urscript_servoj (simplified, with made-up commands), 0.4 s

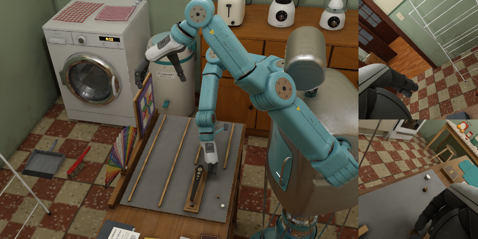R joints 91 54 -122 119 85 -25 -27, 349 -148 32, 0 0 -100, 8 100 0, 2, tips 18 33 106, 19 58 108, 7 44 68. L joints 142 -13 -48 11 52 -105 22, 534 51 636, 0 0 -100, -100 0 0, 96, tips 15 12 123, 21 -106 124, 4 -106 125. Torso joints 313. Base. Camera 574 944 1225, -7 -77 -63, -99 12 -4
right: servoj([1.5909, 0.9362, -2.1348, 2.0741, 1.4866, -0.4413, -0.4797])
right: rq_move(249)
right: set_thumb([0.018, 0.033, 0.106])
right: set_index([0.019, 0.058, 0.108])
right: set_middle([0.007, 0.044, 0.068])
left: servoj([2.4803, -0.2340, -0.8415, 0.1976, 0.9042, -1.8296, 0.3914])
left: rq_move(0)
left: set_thumb([0.015, 0.012, 0.123])
left: set_index([0.021, -0.106, 0.124])
left: set_middle([0.004, -0.106, 0.125])
set_torso([0.313])
set_base([0.000, 0.000, 0.0000])

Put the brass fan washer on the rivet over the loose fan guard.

right: servoj([1.5628, 1.0197, -1.9309, 2.3106, 0.9241, -0.6742, 0.4281])
right: rq_move(254)
right: set_thumb([0.018, 0.036, 0.105])
right: set_index([0.019, 0.053, 0.106])
right: set_middle([0.007, 0.044, 0.066])
left: servoj([2.4794, -0.2336, -0.8417, 0.1978, 0.9040, -1.8287, 0.3910])
